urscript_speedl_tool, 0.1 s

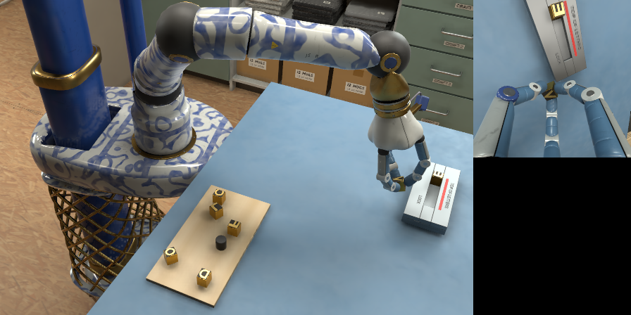R 302 659 684, 26 95 -15, 23 -21 -95, 15, tips 0 -17 146, 11 6 145, -15 8 146. Base. Camera 1604, 0 66 75, 100 0 0

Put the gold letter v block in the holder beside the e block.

speedl(in_tool([0.198, -0.048, 0.062, 0.22, -0.19, 0.60]), a=5)
rq_move(254)
set_thumb([0.000, 0.000, 0.000])
set_index([0.000, 0.000, 0.000])
set_middle([0.000, 0.000, 0.000])
set_base([0.000, 0.000, 0.00])
